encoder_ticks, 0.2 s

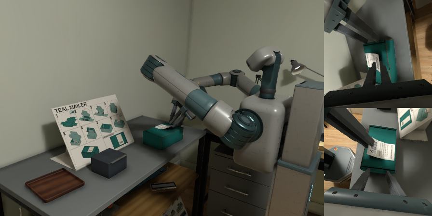R joints 107 42 -108 102 -61 59 -41, 602 -118 867, -1 46 -89, 100 3 0, 59. L joints 118 9 -109 125 -110 80 31, 549 -22 900, 62 2 -79, -79 -2 -62, 14. Torso joints 540. Camera -250 1096 1369, 60 -75 -27, -77 -63 5
3266,2521,814,3210,1351,2716,1587,59,3390,2148,808,3474,798,2963,2405,14,540

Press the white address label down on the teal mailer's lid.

3262,2513,799,3214,1328,2708,1603,59,3403,2152,822,3473,821,2966,2393,14,539
